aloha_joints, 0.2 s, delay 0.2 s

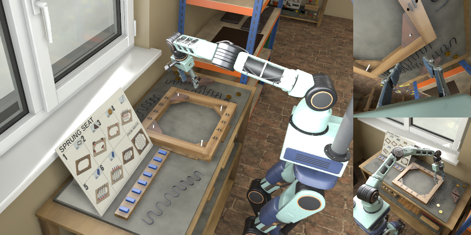R joints -12 75 -61 60 35 68 81, 615 -263 126, -16 -39 -91, 92 -39 0, 72. Torso joints 409. Base. Camera 135 1224 1070, 27 -75 -60, -93 -38 5
[-0.208, 1.305, -1.057, 1.054, 0.615, 1.180, 1.418, 0.52, 0.409, 0.000, 0.000, 0.000]

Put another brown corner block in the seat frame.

[-0.209, 1.304, -1.057, 1.056, 0.615, 1.179, 1.417, 0.52, 0.409, 0.003, -0.063, 0.000]
